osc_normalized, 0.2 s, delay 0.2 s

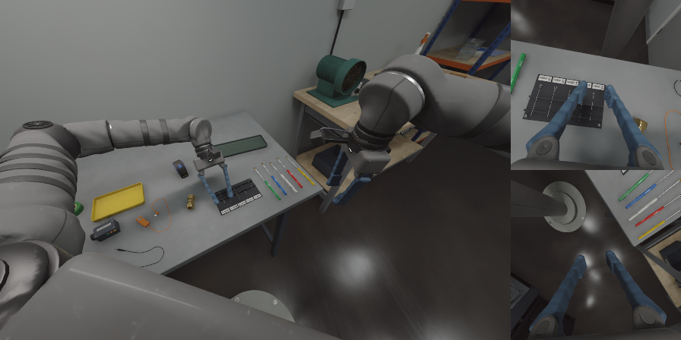R 402 -115 213, 0 0 -100, 96 26 0, 42. L 394 225 55, -47 -46 -75, -70 71 0, 36. Camera 96 21 575, 65 18 -74, 27 -96 0

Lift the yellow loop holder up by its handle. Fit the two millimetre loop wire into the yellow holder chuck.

[0.253, 0.079, -0.123, 0.046, -0.014, -0.232, 0.72, 0.000, 0.000, 0.000, 0.000, 0.000, 0.000, 0.82]
